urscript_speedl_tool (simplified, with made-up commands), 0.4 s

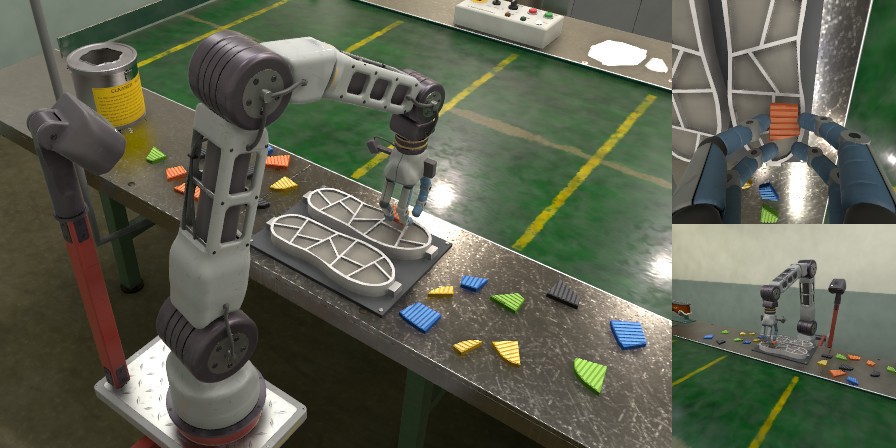R 146 809 1056, 0 100 0, 56 0 83, 29, tips 18 -22 147, 18 23 147, -18 15 144, -18 -15 144. Camera 879, 1 62 78, 100 -2 0

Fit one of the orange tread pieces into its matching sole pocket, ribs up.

speedl(in_tool([0.013, 0.010, 0.013, 0.00, 0.00, 0.04]), a=5)
rq_move(226)
set_thumb([0.000, 0.000, 0.000])
set_index([0.000, 0.000, 0.000])
set_middle([0.000, 0.000, 0.000])
set_ring([0.000, 0.000, 0.000])
